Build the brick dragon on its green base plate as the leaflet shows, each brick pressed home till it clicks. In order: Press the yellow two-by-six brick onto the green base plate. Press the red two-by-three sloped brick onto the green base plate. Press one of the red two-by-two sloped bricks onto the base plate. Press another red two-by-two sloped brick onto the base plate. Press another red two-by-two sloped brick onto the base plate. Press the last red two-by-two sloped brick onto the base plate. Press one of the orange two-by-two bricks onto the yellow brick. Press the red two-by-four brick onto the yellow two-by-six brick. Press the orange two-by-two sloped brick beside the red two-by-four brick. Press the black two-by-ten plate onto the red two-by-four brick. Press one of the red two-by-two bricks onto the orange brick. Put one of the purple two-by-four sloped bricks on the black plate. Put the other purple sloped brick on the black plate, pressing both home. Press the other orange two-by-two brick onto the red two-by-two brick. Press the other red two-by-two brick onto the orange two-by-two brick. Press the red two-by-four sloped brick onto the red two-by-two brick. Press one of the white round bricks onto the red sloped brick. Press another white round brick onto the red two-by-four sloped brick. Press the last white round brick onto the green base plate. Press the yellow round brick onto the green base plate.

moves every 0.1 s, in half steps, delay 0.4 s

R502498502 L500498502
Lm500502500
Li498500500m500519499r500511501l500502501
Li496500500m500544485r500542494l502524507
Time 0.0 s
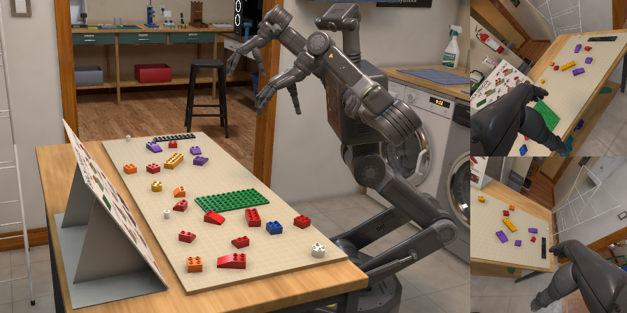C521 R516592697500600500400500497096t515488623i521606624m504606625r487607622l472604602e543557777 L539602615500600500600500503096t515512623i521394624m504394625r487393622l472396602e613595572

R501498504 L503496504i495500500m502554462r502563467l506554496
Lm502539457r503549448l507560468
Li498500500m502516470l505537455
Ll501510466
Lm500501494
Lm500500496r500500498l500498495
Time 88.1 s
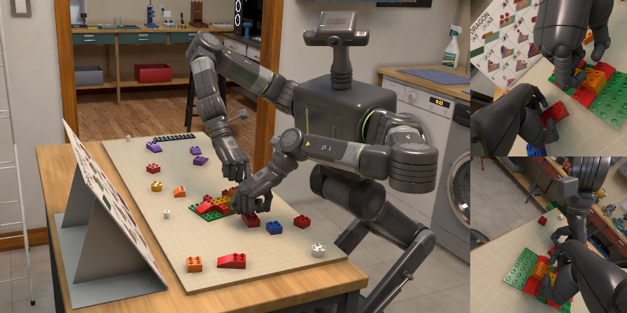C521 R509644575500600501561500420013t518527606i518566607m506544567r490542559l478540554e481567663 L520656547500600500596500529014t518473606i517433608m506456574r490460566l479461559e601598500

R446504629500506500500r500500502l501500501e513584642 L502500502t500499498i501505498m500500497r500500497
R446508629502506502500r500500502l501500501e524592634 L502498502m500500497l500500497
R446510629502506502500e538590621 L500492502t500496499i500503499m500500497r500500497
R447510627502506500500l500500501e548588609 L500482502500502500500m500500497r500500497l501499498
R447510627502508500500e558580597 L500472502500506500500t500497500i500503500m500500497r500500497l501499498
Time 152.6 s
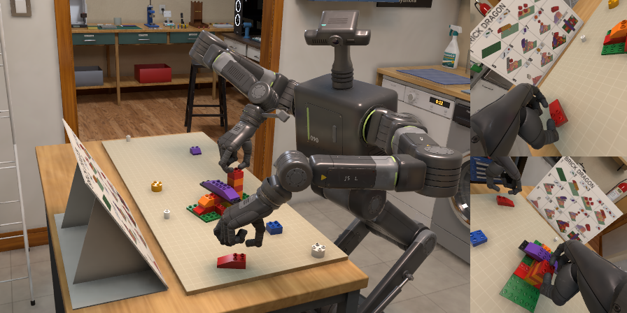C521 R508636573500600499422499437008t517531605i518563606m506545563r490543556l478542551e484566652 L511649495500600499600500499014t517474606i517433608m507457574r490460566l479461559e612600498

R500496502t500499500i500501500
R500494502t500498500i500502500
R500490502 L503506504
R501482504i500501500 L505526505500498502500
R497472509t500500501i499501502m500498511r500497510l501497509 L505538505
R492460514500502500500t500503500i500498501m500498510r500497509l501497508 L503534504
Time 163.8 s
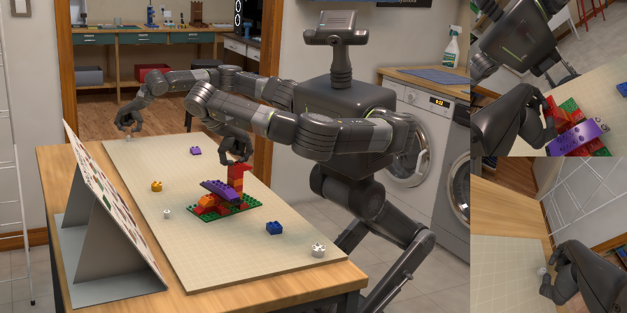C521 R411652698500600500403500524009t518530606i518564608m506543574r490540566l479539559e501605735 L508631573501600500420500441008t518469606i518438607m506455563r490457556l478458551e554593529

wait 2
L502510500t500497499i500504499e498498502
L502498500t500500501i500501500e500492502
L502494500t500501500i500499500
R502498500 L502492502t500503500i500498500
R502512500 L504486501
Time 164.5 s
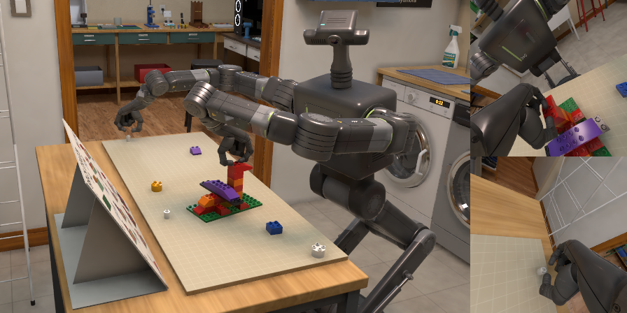C521 R411652698500600500403500524009t518530606i518564608m506543574r490540566l479539559e501604735 L508631573500600499420500441008t518469605i518437606m506455563r490457556l478458551e553594530

R502528500 L506480499t500500499i500501500e499476506
R502532500502500500500 L512468490500502500500t500502500i500498500m500501504r500502502l500501501
R500524498t500503500i500497500 L522462474t499504501i499496501m500500506r500501504l500501503
R502514498t500505500i501494500 L548478441498506498500t499508502i499492501m500500506e540472462
L571500408493510495500t499506501m500500506r500501506l501501505e567472441
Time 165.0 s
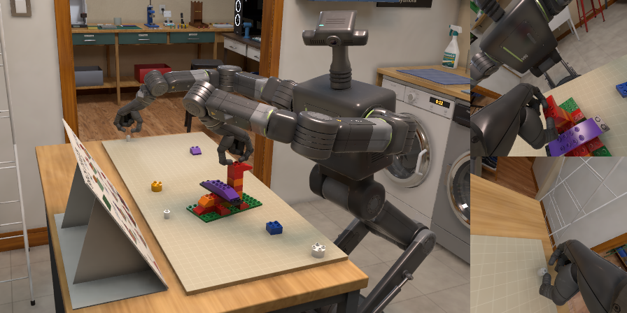C521 R410653697500600500403500524009t518530606i518564608m506543574r490540566l479539559e501605735 L508630573501600499420500441011t518472605i518435606m506455563r490457556l478458551e553592530

R504500499t500502500i501494499 L587522393491514495500m500501505r500501505l501500503e578474435
Rt501502498i501495497m500500499r500500499 L588536391491516494500r500501505l500500503e583472443
Rt501508495i501491494m500500497r500500497l500500498 L587542395491516494500r500500502l500500502e577464456
R502498500t501513493i502488492l500500497 L587544393491516494500r500500501e579460466
R502494500m500500497r500500497 L587544393489516494500l501501502e576462472
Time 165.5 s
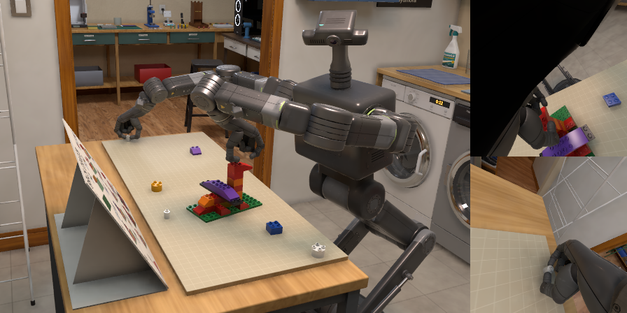C521 R410659697500600500403500524004t517533607i518560609m506543574r490540566l479539559e501605735 L518626560502600496417500445022t517479607i517428607m506456572r490459562l478460556e566584519

R502490500t501514493i503486492m500500497r500500497l501500497 L587544393489516494500e576476472
R504480497t501512495i502488494m500500497r500500497 L585546396489516494500e570502469
R508466490500498500500t501508497i502492496m500500497r500500497l501501498 L581546398491514495500e573516467
R524448473500492500500t500506497i501493496m500500497r500501497l500500498 L572546412493512497500
R540436452500488502500m500500497l500500498 L559544431493508497500
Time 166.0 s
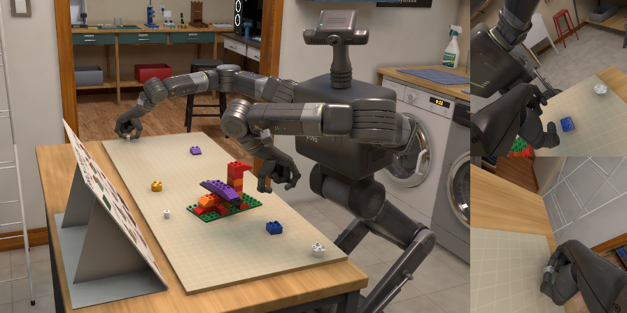C521 R410659697500600500403500524003t518533606i518559608m506543570r490540562l479539556e501605735 L540637533506599487410499457022t516479607i517428607m506457574r490460566l479461559e586576510

R558436429500484500500m500500497r500501498l500501498 L537536457
R569440411500480500500t501507497m500501498 L518528476498502498500
R576450399500476500500t501508496i502491495r499501498l500501499 L506516491
R579458397500476500500t501510495i502490494m500501499l500501499
R583464394500474498500t501511495i502489494m500501499r500501499
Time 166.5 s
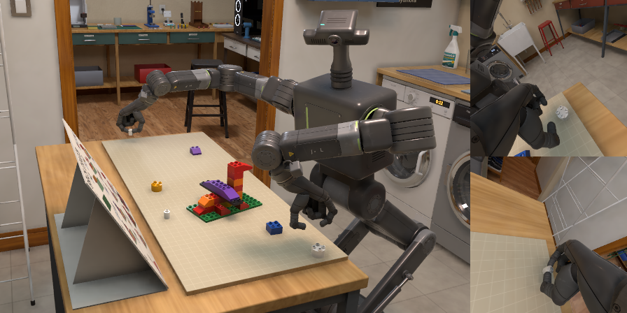C521 R414650692500600500402500519003t518533606i518559608m506543566r490541558l479539553e502605735 L556647513507598481406500466022t516479607i517428607m506457574r490460566l479461560e599580504

R583468396500472498500t501512494i502487493r500502499l500501499
R581470396500470498500t501514493i503486492
R579472397500468498500 L502498500
R579472397500468498500e471456464
R580472399498468500500e473446460
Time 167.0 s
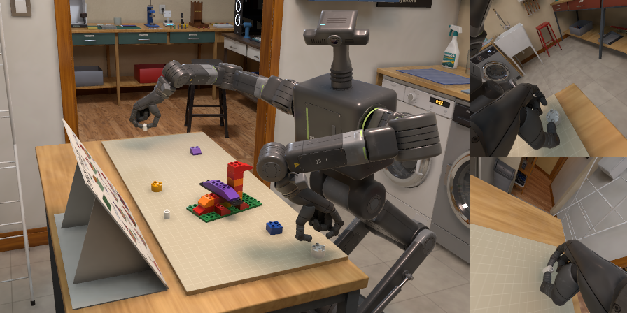C521 R432638669499600500400499500003t518533606i518559608m506545563r490542556l478541551e500602734 L558651510508598480406501466022t516479607i517428607m506457574r490460566l479461560e601583503

R580468399498468500500t501512494i502488493e469444453
R581472398500468500500t501510495i502489494e466448445
R580470399500468498500t501509496i502491495
R580472401500468498500t501510495i502489494
R580470399498468498500t501512494i502488493
